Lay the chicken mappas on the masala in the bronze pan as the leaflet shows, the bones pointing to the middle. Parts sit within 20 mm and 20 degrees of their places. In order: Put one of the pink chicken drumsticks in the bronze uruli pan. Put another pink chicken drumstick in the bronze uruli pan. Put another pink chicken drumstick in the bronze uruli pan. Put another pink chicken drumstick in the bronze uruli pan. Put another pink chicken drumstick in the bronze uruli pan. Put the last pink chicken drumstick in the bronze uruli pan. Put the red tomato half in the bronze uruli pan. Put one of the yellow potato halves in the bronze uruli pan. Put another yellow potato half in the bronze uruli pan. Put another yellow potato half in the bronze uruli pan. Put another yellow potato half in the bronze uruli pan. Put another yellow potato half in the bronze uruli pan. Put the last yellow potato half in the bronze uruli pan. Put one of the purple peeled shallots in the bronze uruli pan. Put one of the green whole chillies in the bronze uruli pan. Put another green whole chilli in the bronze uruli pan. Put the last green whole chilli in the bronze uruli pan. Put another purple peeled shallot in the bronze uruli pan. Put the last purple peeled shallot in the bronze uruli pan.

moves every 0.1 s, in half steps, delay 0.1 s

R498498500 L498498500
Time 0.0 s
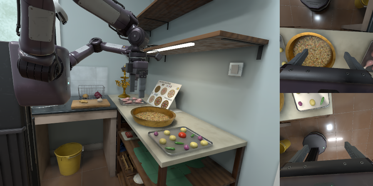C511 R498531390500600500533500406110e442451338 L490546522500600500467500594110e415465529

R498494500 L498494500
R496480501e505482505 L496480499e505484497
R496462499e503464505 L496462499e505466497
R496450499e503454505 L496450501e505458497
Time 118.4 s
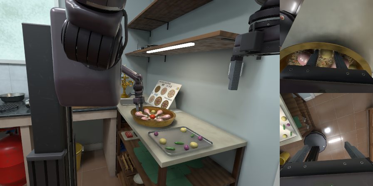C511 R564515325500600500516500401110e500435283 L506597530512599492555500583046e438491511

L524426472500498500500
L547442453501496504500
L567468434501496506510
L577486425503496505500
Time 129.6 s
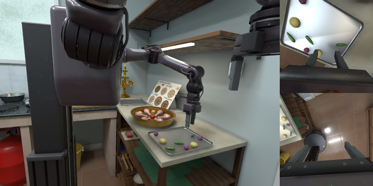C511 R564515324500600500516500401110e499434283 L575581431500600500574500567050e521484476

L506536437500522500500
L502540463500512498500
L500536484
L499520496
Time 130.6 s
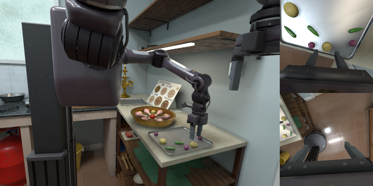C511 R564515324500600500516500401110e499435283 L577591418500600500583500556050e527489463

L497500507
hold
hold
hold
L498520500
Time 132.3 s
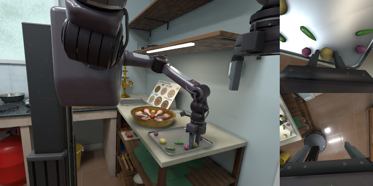C511 R564515324500600500516500401110e499435283 L577604418500600500583500556043e528497460

L498498500500500500497
L498498500
L498496500
L497484503
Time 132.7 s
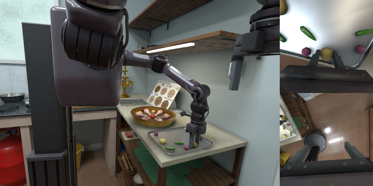C511 R564515324500600500516500401110e499435283 L577603418500600500583500556039e528497460

L496470501
L498456502e499472504
L498448502e501468504
L496464501e500482502
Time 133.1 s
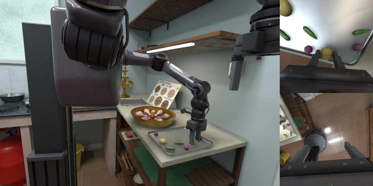C511 R564515324500600500516500401110e499435283 L577599418500600500583500556039e528493462

L498488500e502496498
Re507500505 Le501502496
hold
hold
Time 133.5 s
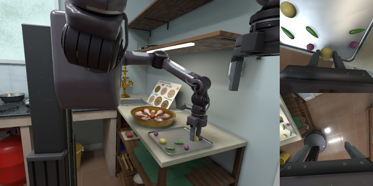C511 R564515324500600500516500401110e499436283 L577594418500600500583500556039e527491462

L494502501
hold
hold
L496498501
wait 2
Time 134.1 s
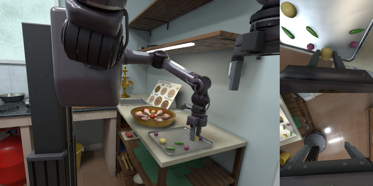C511 R564515324500600500516500401110e499435283 L577593418500600500583500556039e527491462

hold
L496480509
L492460520
L487452542
L480458564
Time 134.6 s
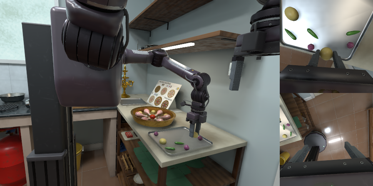C511 R564515324500600500516500401110e499435283 L576588421500600500583500556039e526488465

L474472584
L470486595e460482567
L469496601e455486565
L469498601e452492562
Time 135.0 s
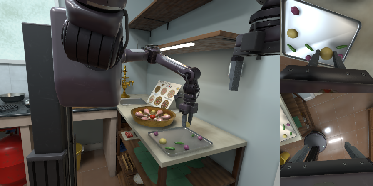C511 R564515324500600500516500401110e499435283 L571583440500600500583500556039e519483479

L469500601e450496559
L469500599e452498550
L469498599e449494546
L469500599
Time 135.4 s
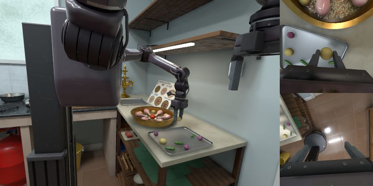C511 R564515324500600500516500401110e499435283 L564583462500600500583500556039e507482493

L469502599
L471510597
L474532584
L479554568e483534514
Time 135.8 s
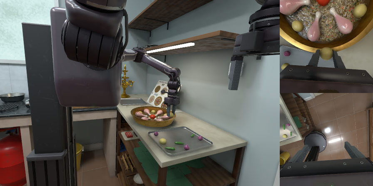C511 R563515324500600500516500401110e499435283 L559584481500600500583500556039e495482502

L487562542500500500500
L494558518
L497540503
L498522498500500500507
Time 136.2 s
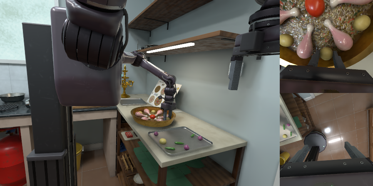C511 R564515324500600500516500401110e499435283 L556598492499600500583501556039e493489503

L498508498
hold
hold
hold
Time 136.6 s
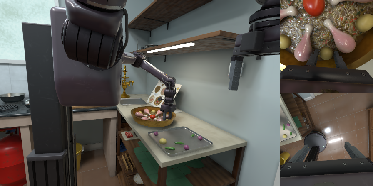C511 R563515324500600500516500401110e499435283 L556600492499600500583501556046e494490503

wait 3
L499498496
hold
L499498496
hold
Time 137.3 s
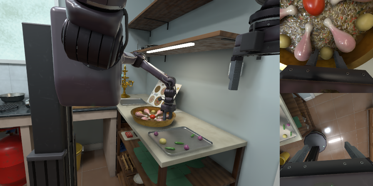C511 R563515324500600500516500401110e499435283 L556600491499600500583501556046e494490503

hold
L498480498
L497456495
L492434483502498498500
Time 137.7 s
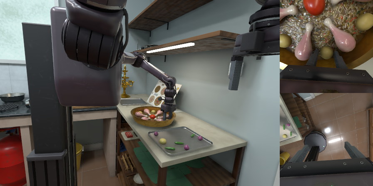C511 R564515324500600500516500401110e499435283 L556599491499600500583501556046e494490503

L489426470502494500500
L481442445500482500500e494478501
L476466421500470500510e503486497
L471484408500466502500
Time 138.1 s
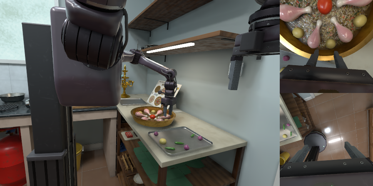C511 R563515324500600500516500401110e499435283 L554585484501600500579500562046e489485505

L471492400498464500500
L469498398498464500500
L467500399500466500500
L467498399500466500500e545504471
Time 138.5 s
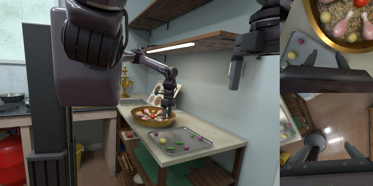C511 R564515324500600500516500401110e499435283 L548583463500600500560500580056e493485503

L469498398500464500500e548502469
L469502400498464500500e551510462
L470508404498466500500e553516455
L473516418500468500500e550516458
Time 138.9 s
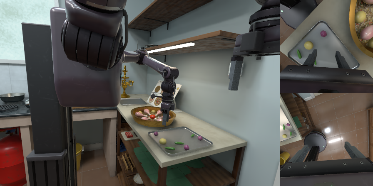C511 R563515324500600500516500401110e499435283 L542583441500600500537500593056e503487497

L479524435500474500500
L486530456498484500500
L490530474
L493518489
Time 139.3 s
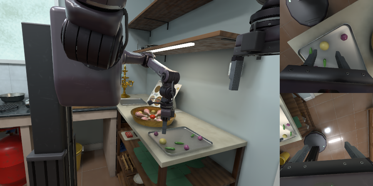C511 R564515324500600500516500401110e499435283 L537588426500600500519500598056e512491488

hold
hold
hold
hold
